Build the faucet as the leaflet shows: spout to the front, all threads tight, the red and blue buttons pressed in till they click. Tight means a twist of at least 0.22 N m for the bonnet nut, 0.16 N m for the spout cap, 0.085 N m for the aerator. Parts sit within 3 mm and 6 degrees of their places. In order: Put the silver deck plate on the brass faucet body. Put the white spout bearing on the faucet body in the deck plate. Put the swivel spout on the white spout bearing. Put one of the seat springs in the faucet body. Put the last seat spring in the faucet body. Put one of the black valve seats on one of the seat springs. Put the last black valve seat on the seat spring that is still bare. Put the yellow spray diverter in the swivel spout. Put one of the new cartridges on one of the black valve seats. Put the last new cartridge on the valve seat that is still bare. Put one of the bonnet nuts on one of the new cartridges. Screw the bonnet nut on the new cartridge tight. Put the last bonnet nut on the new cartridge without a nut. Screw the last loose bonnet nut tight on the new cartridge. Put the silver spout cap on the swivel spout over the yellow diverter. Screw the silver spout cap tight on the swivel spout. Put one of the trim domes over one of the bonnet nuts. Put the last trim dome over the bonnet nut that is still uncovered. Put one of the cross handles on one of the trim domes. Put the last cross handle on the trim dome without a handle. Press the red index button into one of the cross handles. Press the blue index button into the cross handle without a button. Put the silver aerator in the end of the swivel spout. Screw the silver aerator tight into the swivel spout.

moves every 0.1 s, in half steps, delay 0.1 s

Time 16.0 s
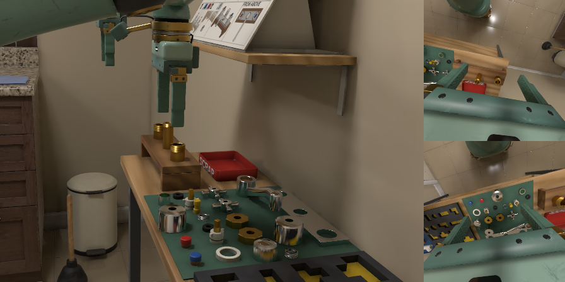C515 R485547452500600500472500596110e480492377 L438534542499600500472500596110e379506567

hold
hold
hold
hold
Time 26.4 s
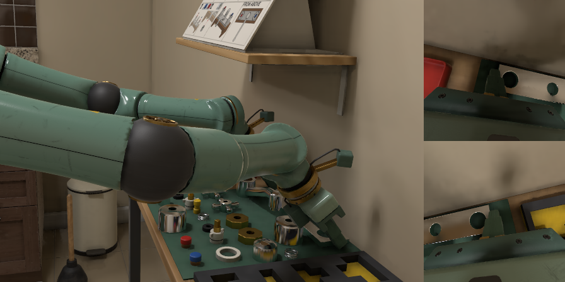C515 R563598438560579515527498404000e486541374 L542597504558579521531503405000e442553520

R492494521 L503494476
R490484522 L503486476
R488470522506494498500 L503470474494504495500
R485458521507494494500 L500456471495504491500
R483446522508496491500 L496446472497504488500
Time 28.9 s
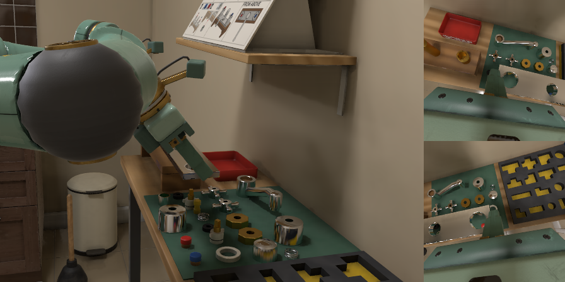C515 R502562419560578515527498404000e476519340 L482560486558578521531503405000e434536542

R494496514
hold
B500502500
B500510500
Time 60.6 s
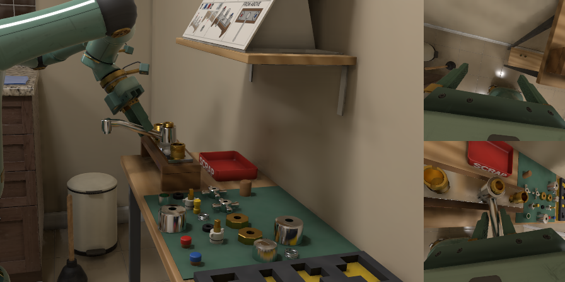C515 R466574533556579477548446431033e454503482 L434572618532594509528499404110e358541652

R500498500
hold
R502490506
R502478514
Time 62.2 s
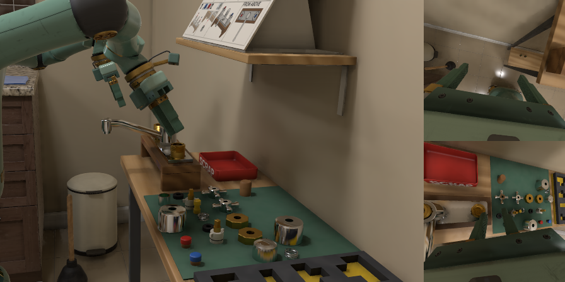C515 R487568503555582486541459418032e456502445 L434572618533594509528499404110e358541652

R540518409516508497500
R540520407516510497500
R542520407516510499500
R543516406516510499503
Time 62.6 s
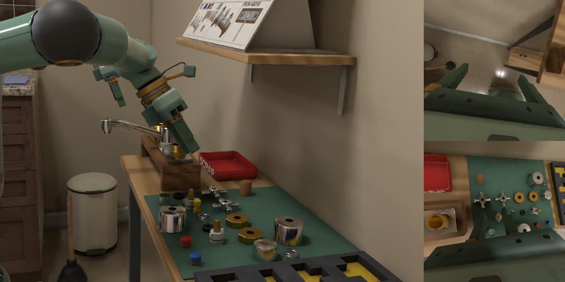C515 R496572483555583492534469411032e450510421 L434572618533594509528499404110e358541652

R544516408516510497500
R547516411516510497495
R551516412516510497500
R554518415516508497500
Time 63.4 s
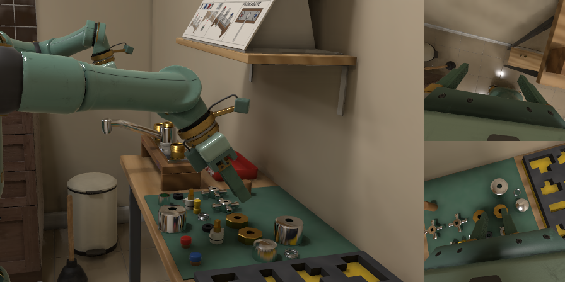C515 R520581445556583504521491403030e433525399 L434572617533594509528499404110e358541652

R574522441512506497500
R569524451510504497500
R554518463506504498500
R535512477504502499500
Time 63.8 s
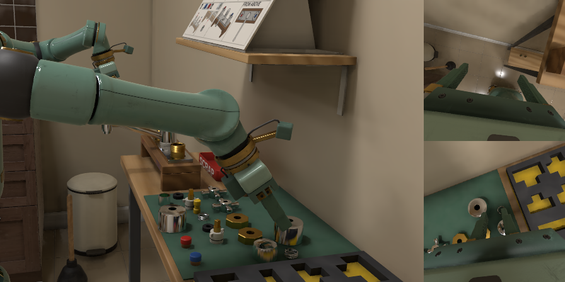C515 R536587432557582508516499401030e438527402 L434572617533594509528499404110e358541652

R520506490
R510500497
hold
hold
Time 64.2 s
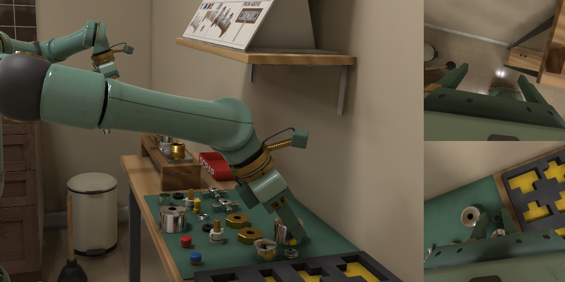C515 R540588429557581509516500401030e441528405 L434572618533594509528499404110e358541652

hold
R500500500
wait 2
R498514501
R500530500501502502500
R500540500
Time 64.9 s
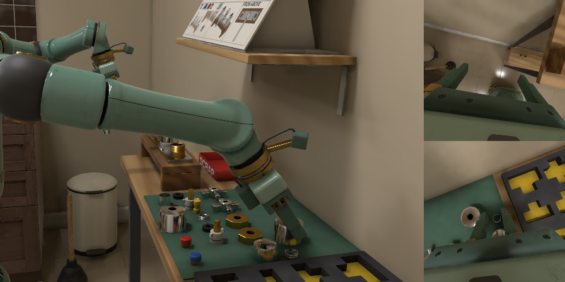C515 R540590429557581509516500401030e441529406 L434572618533594509528499404110e358541652

R500540500
R500528500
R498516501
hold
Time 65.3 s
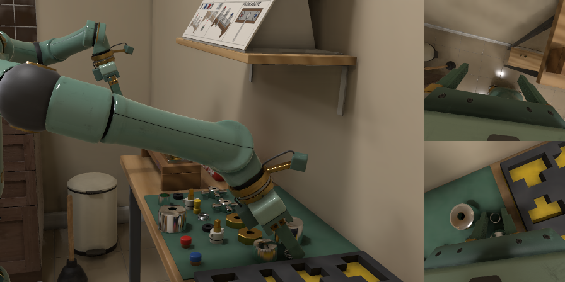C515 R540598429557582509515500401030e442532407 L434572617532594509528499404110e358541652

hold
hold
R498498499
R498494499
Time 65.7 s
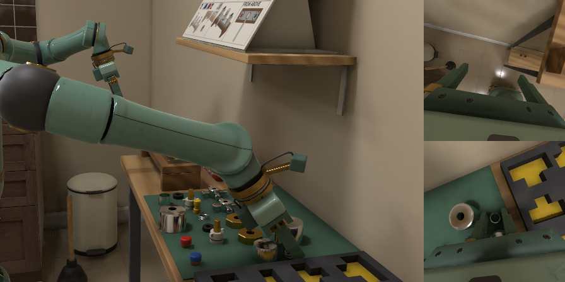C515 R540598429557582508515500401031e442532407 L434572618533594509528499404110e358541652

R498492501
hold
hold
R499498498500500500470
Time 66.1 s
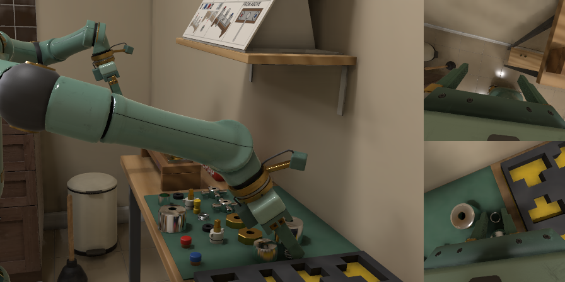C515 R540597429557582509515500401030e442531407 L434572618533594509528499404110e358541652

hold
hold
hold
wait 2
R500484500
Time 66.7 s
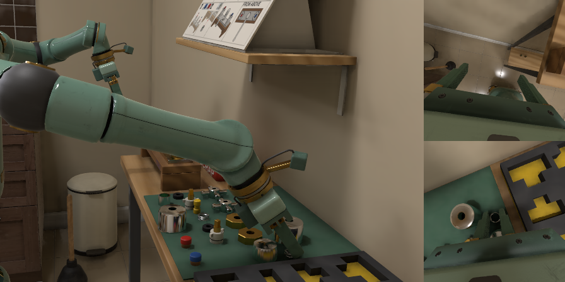C515 R540597429557582509515500401022e442531407 L434572618532594509528499404110e358541652

R498468501
R492462502
R485462506
R473460514
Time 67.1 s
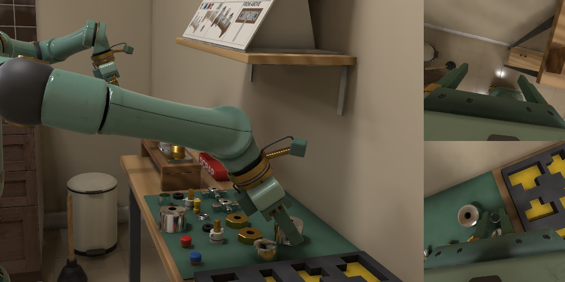C515 R539591430557582508515500401022e441529406 L434572618532594509528499404110e358541652

R459460522500498500500
R442460536
R429458550501498502500e467482472
R426460561501498502500e470482477
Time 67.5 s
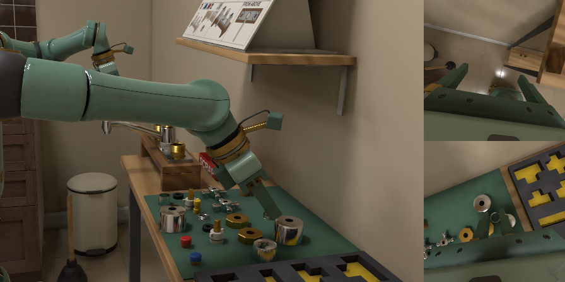C515 R531583435557582509516500401022e435526400 L434572617532594509528499404110e358541652

R428464569501498502500
R432468574501496502500
R433472578
R436476581501496502500
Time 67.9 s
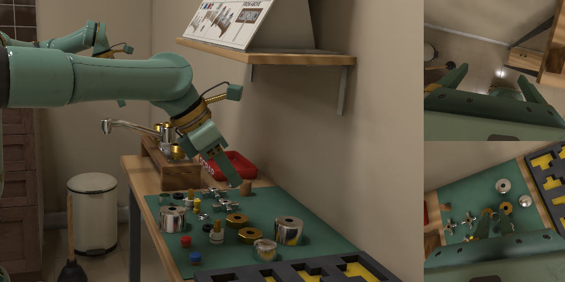C515 R513574451557582510518500402022e430523396 L434572618532594509528499404110e358541652

R439476584
R442478586500496500500
R445480589500496500500e534472532
R445484591501496502500
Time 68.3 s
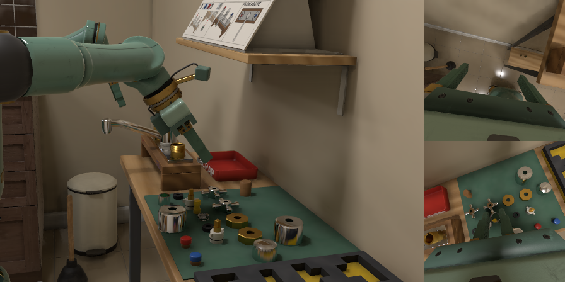C515 R500569470557582512520500402022e434521399 L434572618532594509528499404110e358541652

R447484590
R450488592500496500500
R454488593500496500500
R455490594501496502500
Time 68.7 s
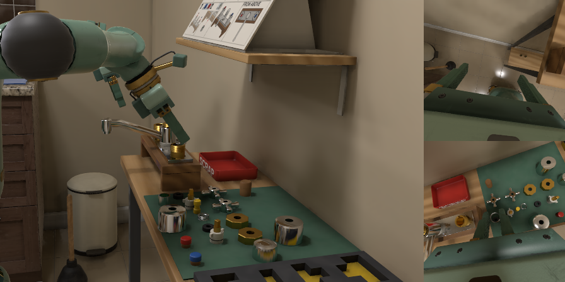C515 R489566490556582513523500403022e444515410 L434572618532594509528499404110e358541652

R457492596500496500500e546468587
R459494595500496500500
R460494597500496500500
R462498597501496502500
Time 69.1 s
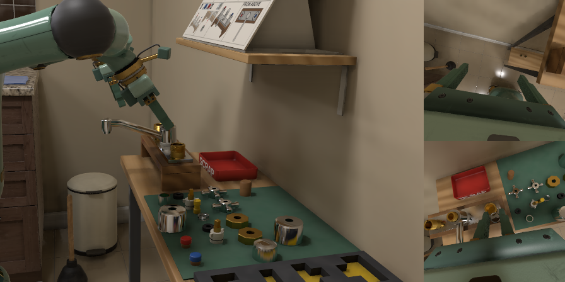C515 R480564511556582514525500403022e454509430 L434572618532594509528499404110e358541652

R464500598
R466504597502496499500
R468506599
R468512599500496500500
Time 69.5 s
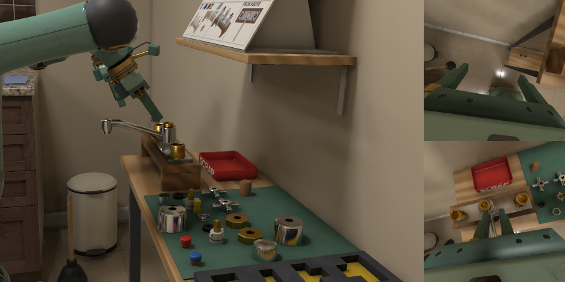C515 R473564531555582515527500404022e459507453 L434572618532594509528499404110e358541652

R472516596
R478518588502498499500
R482520574
R488518551502498499500
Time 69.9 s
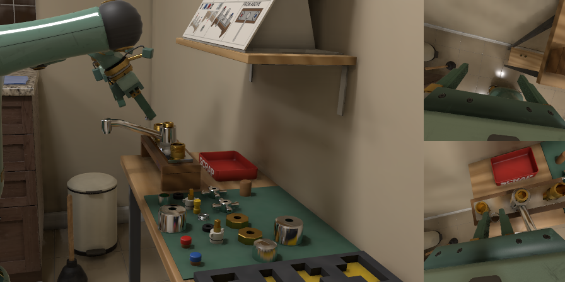C515 R466569554555582516528500404021e458509476 L434572618532594509528499404110e358541652

R492514531
R496508516
R500502506
hold
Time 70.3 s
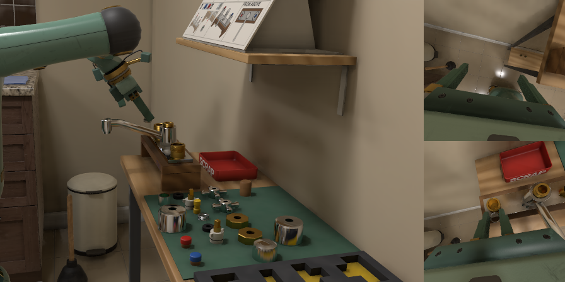C515 R465571560555582516529500404021e456512484 L434572618532594509528499404110e358541652

hold
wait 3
R513500502
R529502506
R536502508500498500500
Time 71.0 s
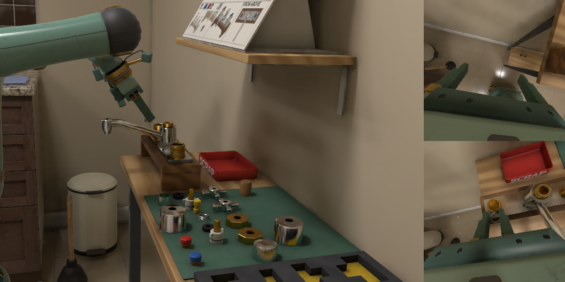C515 R465571561555582517529500404021e456512484 L434572618533594509528499404110e358541652

R532502509
R518504505
R504504501
R500506500
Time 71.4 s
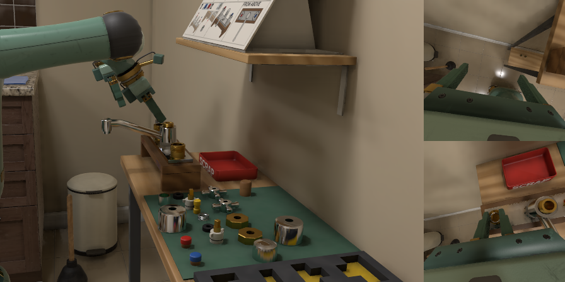C515 R473573563555582517530500405021e457514484 L434572618532594509528499404110e358541652

R499506498
hold
hold
R498500501
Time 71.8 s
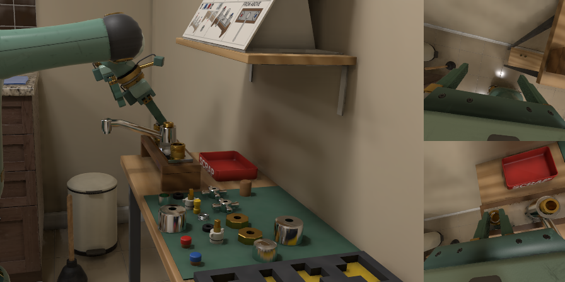C515 R473574562555582517530500405021e457515484 L434572618532594509528499404110e358541652

hold
R500500500500500500515
R499498498500500500510
hold
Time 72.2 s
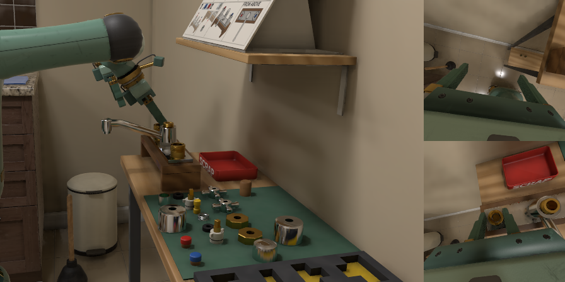C515 R473574563555582517530500405036e457515484 L434572618532594509528499404110e358541652

hold
R498496501
R500486500
R501474496500502500500
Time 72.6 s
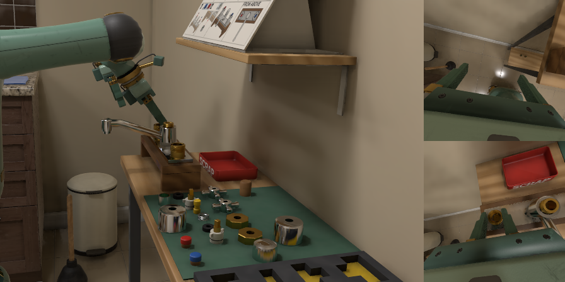C515 R473573563555582517530500405031e457515484 L434572618532594509528499404110e358541652

R505464480500506500500
R510462462500510500500
R518466434500516500500
R525474414500522500500
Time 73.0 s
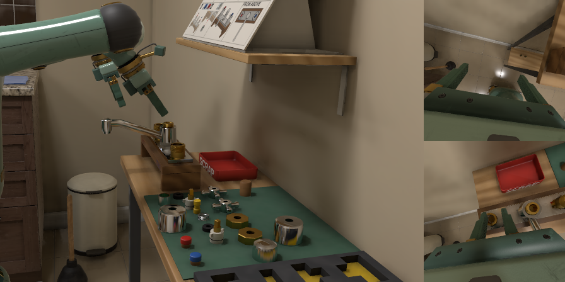C515 R474566556556582514524500403031e457510480 L434572618533594509528499404110e358541652

R528484402500526500500
R529494400498530501500
R529502400498534501500
R529510400500536500500
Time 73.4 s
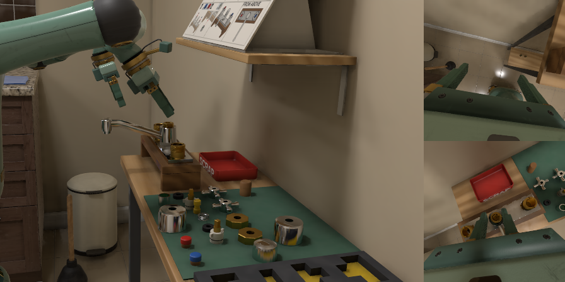C515 R481563535557582502504500400031e459506465 L434572618533594509528499404110e358541652

R529518400500536500500
R527524398498538501504
R525528401498538501500
R526532405498538501500
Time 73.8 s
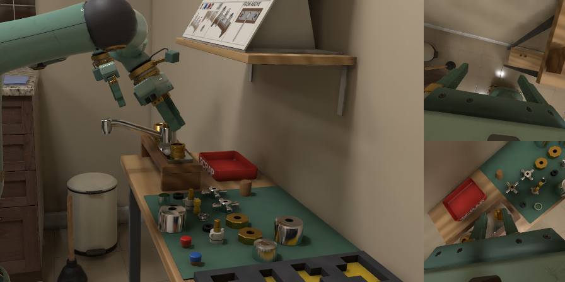C515 R487567513556582487476501403035e459507452 L434572618533594509528499404110e358541652

R526536405498538501500
R525538407500536500500
R523540408500534500500
R523542408498534499500
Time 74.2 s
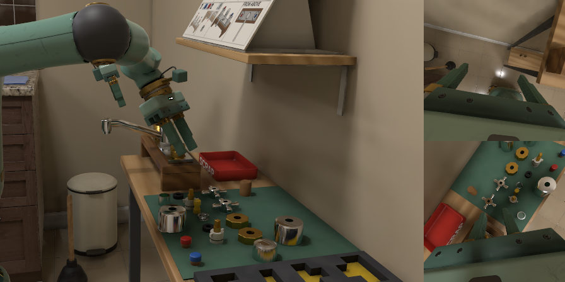C515 R493576492549582472450501413035e458511440 L434572618533594509528499404110e358541652

R524542412498532499500
R525540414500528500500e488520458
R523536420500522500500
R518528432500516500500
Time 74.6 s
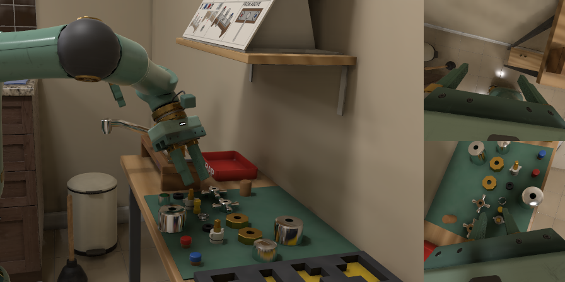C515 R498584475542582462433500426035e456517430 L434572618533594509528499404110e358541652

R513518450500510500500
R508508469500506500500
R503504482
hold
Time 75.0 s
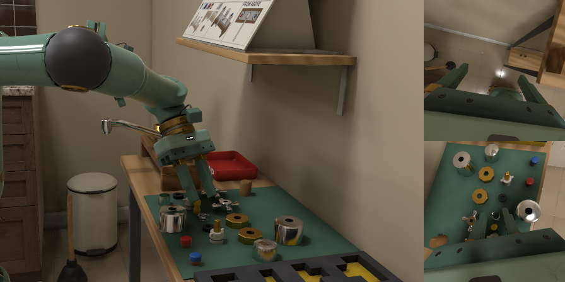C515 R501589463539582458427500432035e453520424 L434572618533594509528499404110e358541652

hold
R500498500
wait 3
R502512499499500498495
R504526499
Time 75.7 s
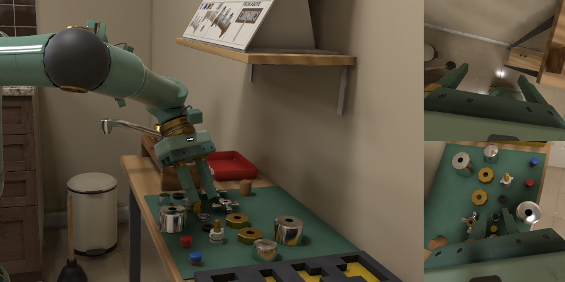C515 R502589463538582458427500432035e453520423 L434572618532594509528499404110e358541652

R505536496
R503536497
R502526499
R501514502
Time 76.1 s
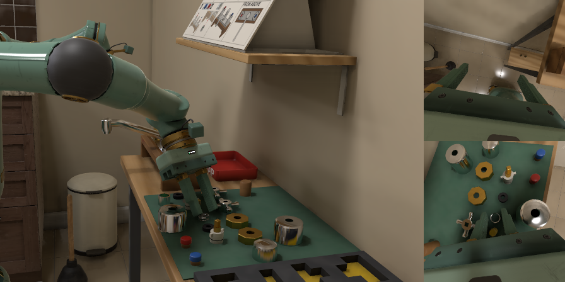C515 R503596462539582458426500432030e454524424 L434572618532594509528499404110e358541652

R498506501
hold
hold
R498498501
R498492499
